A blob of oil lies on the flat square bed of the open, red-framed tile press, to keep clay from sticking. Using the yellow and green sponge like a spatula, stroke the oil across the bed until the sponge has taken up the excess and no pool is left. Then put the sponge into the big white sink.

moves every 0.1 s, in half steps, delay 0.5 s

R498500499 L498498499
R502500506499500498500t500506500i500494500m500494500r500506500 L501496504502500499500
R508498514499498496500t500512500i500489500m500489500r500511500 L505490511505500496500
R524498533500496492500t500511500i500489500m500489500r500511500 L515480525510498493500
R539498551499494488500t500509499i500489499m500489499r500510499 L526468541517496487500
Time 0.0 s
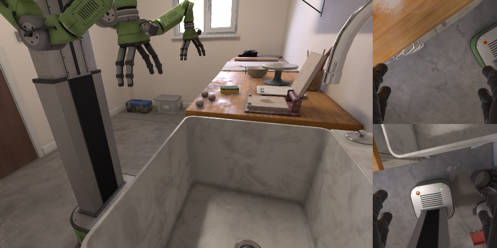C525 R463530400509600503453507412126t518426647i518574647m482574647r482426647e388498413 L509531556512599498421508439126t518574647i518426647m482426647r482574647e442494516

R552496568495492483500t500506500i500489500m500489500r500511500 L534454555522496483500
R561492583497492480500t500505500i500496500m500496500r500504500 L538444562526496482500
R564490588496492478500t500505500i500495500m500495500r500505500 L539436566526494480500
R567488589496490478500t500498500i500494500m500494500r500506500 L539430564526494480500
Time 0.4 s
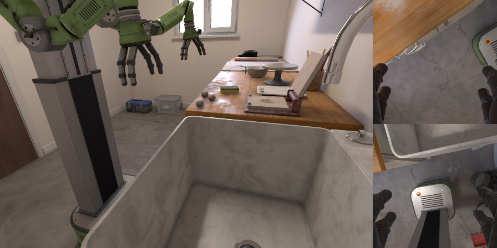C525 R465530402511599502454507412114t518435647i518565647m482565647r482435647e388499413 L510529557513599501421511439126t518574647i518426647m482426647r482574647e442494516

R567484589497490480500t500510501i500476499m500476499r500523499 L534426561526494482500
R567482589497490480500t500501500i500499500m500499500r500501500 L531422558526496482500e521482517
R565480590495490481500t500506500i500496500m500496500r500504500e533510516 L527422553522496483500e521482517
R564476588495490481500t500499499i500511500m500511500r500489500 L522428542517496485500
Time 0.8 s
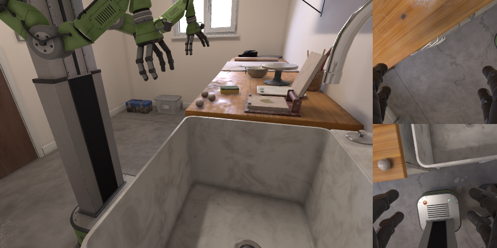C525 R477529417522597500459509409096t518443647i518555647m482555647r482444647e394505411 L518520569524596517425529440126t518574647i518426647m482426647r482574647e446495519

R566472587495492483500 L514442529513498488500
R565472586495492483500 L507462517509498493500
R565470586495490483500t500499500 L502478508
R565468586496490485500 L499490502
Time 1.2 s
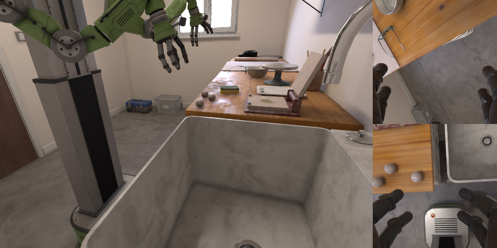C525 R492527436535593498467510406079t518448647i518544647m482544647r482456647e406508415 L526504583535587534432548445126t518574647i518426647m482426647r482574647e452492523

R563466584496490485500
R563464584494490485500e558478560 L498496499e500498500
R562462582494492487500
R564458582494492487500
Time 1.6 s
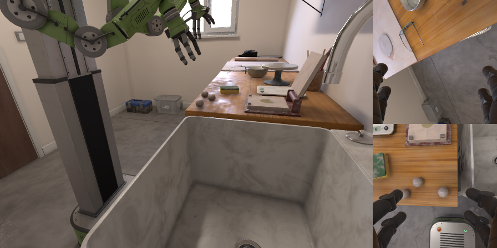C525 R506521455546589496474509404087t518448647i518551647m482551647r482448647e418505423 L530494589539582541437557447126t518574647i518426647m482426647r482574647e456489527

R564454582495492489500
R562454582495490491500
R556456576495492491500
R552458566496492493500
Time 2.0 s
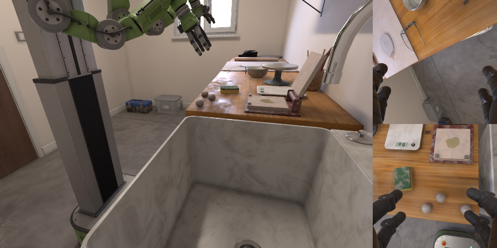C525 R520515473554584495481506402088t518448647i518552647m482552647r482447647e430500435 L530493589539582541437557447126t518574647i518426647m482426647r482574647e456489527

R539466549496494495500 L495498497
R525476528
R510488514499496498500
hold
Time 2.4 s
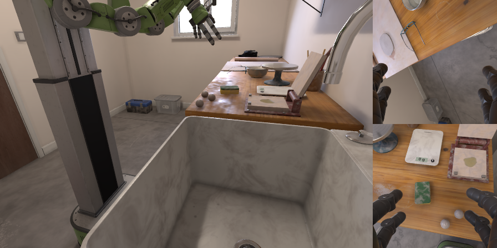C525 R534506490559580494487502401088t518448647i518552647m482552647r482447647e441490448 L530493589539582541437557447126t518574647i518426647m482426647r482574647e456489527

hold
R499498496
hold
hold
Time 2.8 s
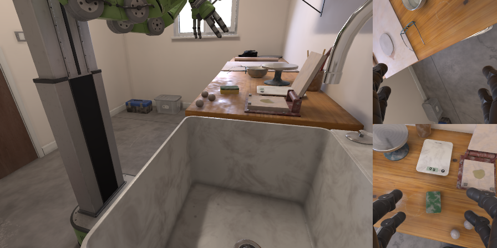C525 R542500500561579493489500401088t518448647i518552647m482552647r482447647e448479457 L530493589539582541437557447126t518574647i518426647m482426647r482574647e456489527

hold
R495498497
L495496497
hold
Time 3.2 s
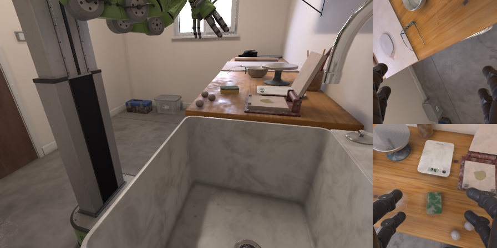C525 R542500500562579494491500400088t518448647i518552647m482552647r482447647e449478457 L530493589539582541437557447126t518574647i518426647m482426647r482574647e456489527

R495498497 L495496497
hold
hold
hold
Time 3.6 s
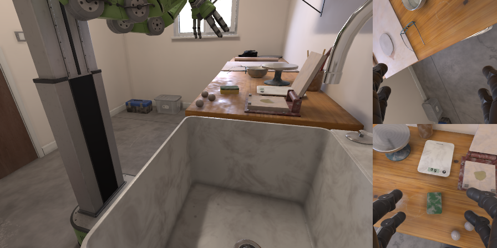C525 R542500500562579494491500400088t518448647i518552647m482552647r482447647e449478457 L530493589539582541437557447126t518574647i518426647m482426647r482574647e456489527

R498504499 L498504499
R498516499e502516501 L498516499e500518500
R495528497e501530502 L496530499e501532502
R495540497e502544501 L497540497e503546503
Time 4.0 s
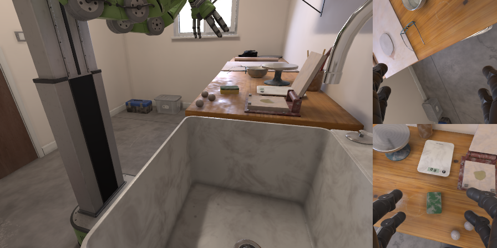C525 R542500500562579494491500400088t518448647i518552647m482552647r482447647e448478457 L530493589539582541437557447126t518574647i518426647m482426647r482574647e456489527

R498546499e502548501 L498546499e502552501
R498558499e501552502 L498556499e500556500
R498556499e500552500 L498558499e498554499
R498552499e501548502 L498550499e500550500
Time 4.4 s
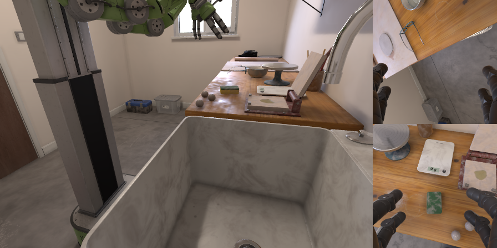C525 R542503500562579494491500400088t518448647i518552647m482552647r482447647e448482457 L530497589539582541437557447126t518574647i518426647m482426647r482574647e456492526

R498544499e501546502 L495544497e501548502
R495544497e501544502 L495542497e501548502
R495540497e501542502 L498540499e502544501
R498538499e502540501 L498538499e502542501
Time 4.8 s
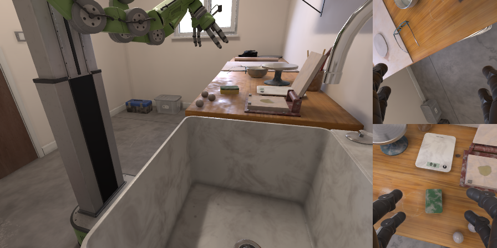C525 R542513500562579494491500400088t518448647i518552647m482552647r482447647e448490457 L530507589539582541437557447126t518574647i518426647m482426647r482574647e456500526

R498542499e502542501 L498542499e501544502
R498544499e501542502 L498544499e501546502
R498542499e501542502 L498542499e501544502
R498540499e501540502 L498540499e501542502
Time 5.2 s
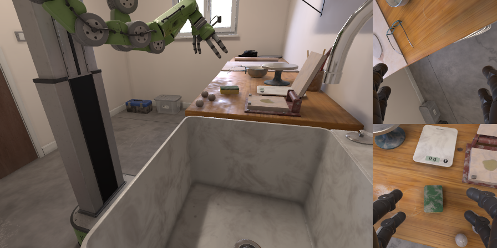C525 R542524500562579494491500400088t518448647i518552647m482552647r482447647e448500456 L530517589539582541437557447126t518574647i518426647m482426647r482574647e455511526

R496538499e501540502 L498538499e501540502
R496538499e501538502 L498536499e502540501
R498536499e502536501 L498534499e502540501
R498528499e502532501 L498528499e503536503
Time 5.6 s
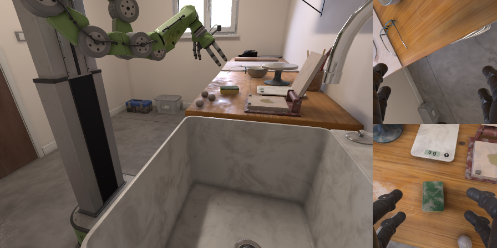C525 R542534500562579494491500400088t518448647i518552647m482552647r482447647e448512457 L530527589539582541437557447126t518574647i518426647m482426647r482574647e455522526

R498516499e503524503 L496518499e503526503
hold
R497500497
hold
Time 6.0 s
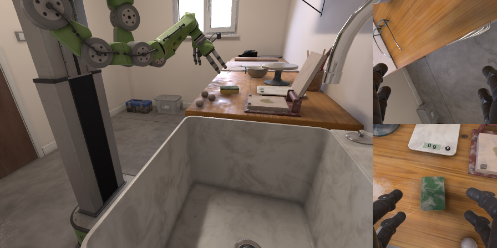C525 R542541500562579494491500400088t518448647i518552647m482552647r482447647e448518457 L530535589539582541437557447126t518574647i518426647m482426647r482574647e455529526

hold
hold
R502512501
R509528502
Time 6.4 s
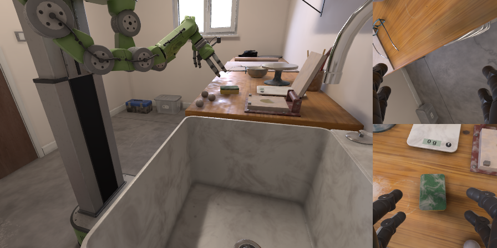C525 R542544500562579494491500400088t518448647i518552647m482552647r482447647e449523457 L530538589539582541437557447126t518574647i518426647m482426647r482574647e456534527

R515546502
R521558502502502499500
R525560501
R525552499t500505500i500498500m500498500r500502500
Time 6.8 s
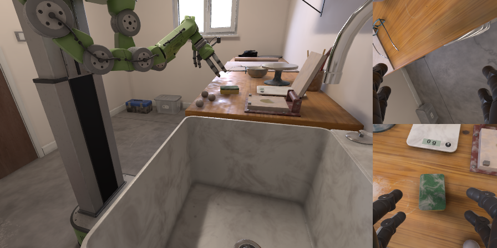C525 R542545500562578494491500400088t518448647i518552647m482552647r482447647e449523457 L530538589539582541437557447126t518574647i518426647m482426647r482574647e456534527

R526548497i500496500m500496500r500505500
R526544497
R522532496i500497500m500497500r500503500
R513522496t500505500i500492500m500492500r500508500
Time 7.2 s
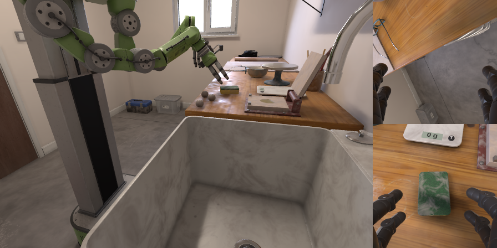C525 R546555501561579494490500401088t518448647i518552647m482552647r482447647e450525457 L530538589539582541437557447126t518574647i518426647m482426647r482574647e456534527

R505512496t500498500i500499500m500499500r500501500
Rt500501500i500494500m500494500r500506500
Rt500498500i500503500m500503500r500497500
Rt500501500i500498500m500498500r500502500
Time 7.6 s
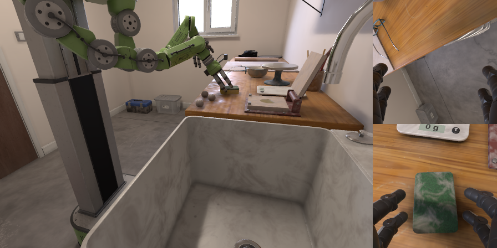C525 R552565501561579494489500401080t518452647i518549647m482549647r482451647e453524457 L530538589539582541437557447126t518574647i518426647m482426647r482574647e456534527

Rt500507500i500493500m500493500r500507500
Rt500512500i500488500m500488500r500512500
Rt500512500i500488500m500488500r500512500
Rt500511500i500495500m500495500r500506500
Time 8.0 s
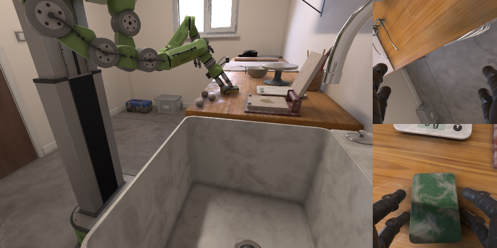C525 R554568500561579494490500401075t518453647i518544647m482544647r482456647e454524457 L530538589539582541437557447126t518574647i518426647m482426647r482574647e456534527

Rt500505500i500495500m500495500r500505500
R498498499t500505500i500495500m500494500r500506500
hold
hold
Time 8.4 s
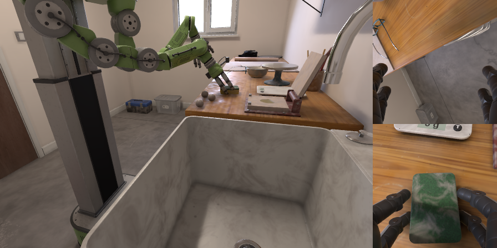C525 R554568500561579494490500401060t518461647i518537647m482538647r482462647e454524457 L530538589539582541437557447126t518574647i518426647m482426647r482574647e456534527

Rt500504499i500496499m500496499r500504499
Rt500507498i500490498m500490498r500510498
Rt500511497i500485496m500485496r500515496
Ri500485496m500484496r500516496
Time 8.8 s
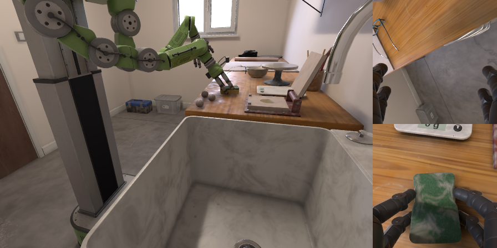C525 R554568501562579494490501401050t518467647i518533647m482535647r482465647e454524457 L530538589539582541437557447126t518574647i518426647m482426647r482574647e456534527

Rt500509498i500488497m500486497r500514497
Rt500505499i500493499m500490498r500510498
Rt500503500i500497500m500494499r500506499
Ri500499501m500496500r500504500
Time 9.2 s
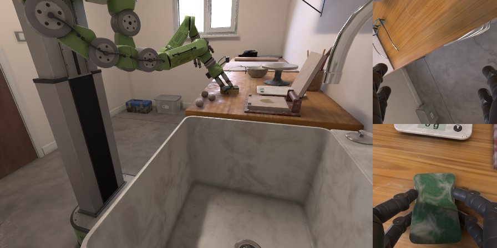C525 R554568501562579494490500401043t518471646i518530646m482533647r482467647e454524457 L530538589539582541437557447126t518574647i518426647m482426647r482574647e456534527

R498496499t500500501i500500501m500498500r500503500
R499482496m500498500r500503500
R500462494i500499500r500503500
R502438491m500497500
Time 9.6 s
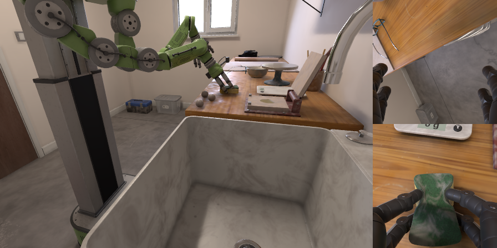C525 R554568500562579494490500401030t518476645i518523645m482527645r482473646e454524457 L530538589539582541437557447126t518574647i518426647m482426647r482574647e456534527

R504424486t500502499i500499499r500503499
R516424467
R528440442498502501500m500496499
R540466420500506500500t500502500
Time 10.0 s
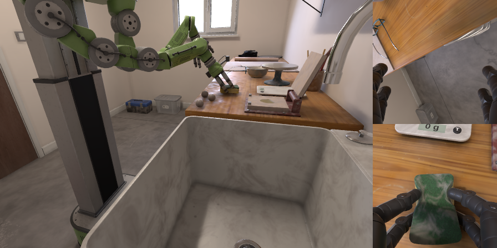C525 R554565500562579494490500401037t518473647i518526647m482530647r482470647e454523457 L530538589539582541437557447126t518574647i518426647m482426647r482574647e456534527

R547488410500506500500 L499498496
R550500405500506500500i500497500r500504500
R551500407500506500500 L498498499
R549500407499506498500
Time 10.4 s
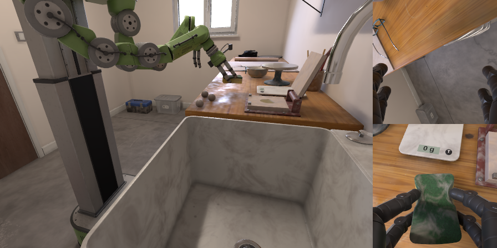C525 R558550494562579494489500401039t518473646i518529647m482532647r482468647e457518454 L529538589539582541437557447126t518574647i518426647m482426647r482574647e456534527

R547498408499506498500
R543500415500506500500
R538498427
R525498447500502500500
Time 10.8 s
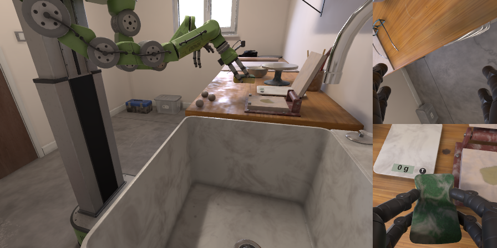C525 R567549477561579491486500401040t518472647i518529647m482532647r482468647e462517448 L530538589539582541437557447126t518574647i518426647m482426647r482574647e456534527

R515498465499502498500
R505496482
hold
hold
